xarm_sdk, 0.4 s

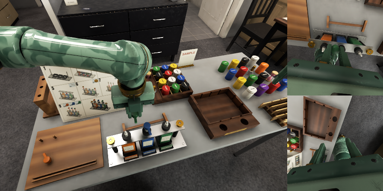R 416 -424 310, 1 0 -100, -71 -71 -1, 59. L 385 29 211, -1 1 -100, 16 -99 -1, 22. Base. Head 0 51. Camera 152 0 592, 63 0 -78, 0 -100 0
right.set_servo_cartesian([415.6, -423.6, 310.0, -179.5, -0.2, -45.1])
right.set_gripper_position(456)
left.set_servo_cartesian([385.3, 29.0, 210.7, -179.6, 0.2, 9.3])
left.set_gripper_position(171)
base.move(0.0, 0.0, 0.0)
head.move(-0.1, 50.9)

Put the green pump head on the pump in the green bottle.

right.set_servo_cartesian([415.5, -423.5, 310.1, -179.4, -0.1, -45.1])
left.set_servo_cartesian([378.0, -71.7, 216.3, -179.9, 0.6, 12.9])
left.set_gripper_position(95)
base.move(0.0, 0.1, 0.0)
